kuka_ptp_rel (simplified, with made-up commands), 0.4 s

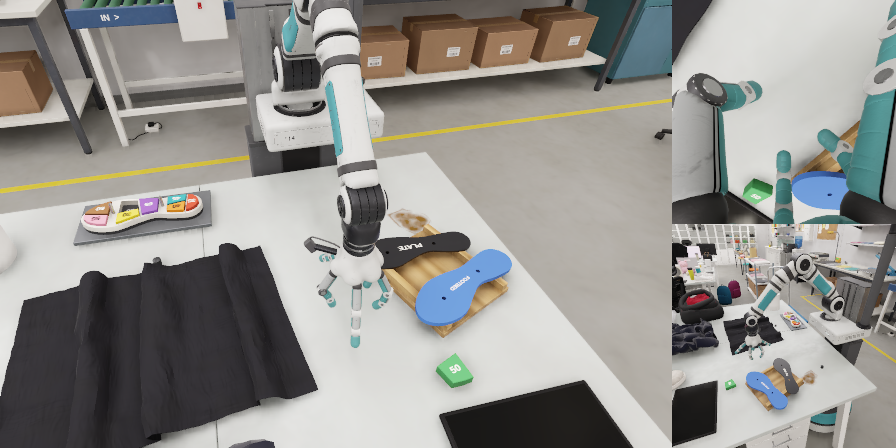R joints 1 39 99 -1 42 -91, 609 -9 75, -1 -1 -100, -1 100 -1, 78, tips 0 -47 146, 113 -37 129, 28 38 146, -28 38 147, -113 -37 129. Torso joints 715. Base. Camera 1130 -211 765, -72 22 -66, 28 96 2

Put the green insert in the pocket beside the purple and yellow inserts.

PTP_REL {A1 -6.94, A2 13.25, A3 -25.01, A4 0.14, A5 11.79, A6 -15.12}
GRIP(78.6)
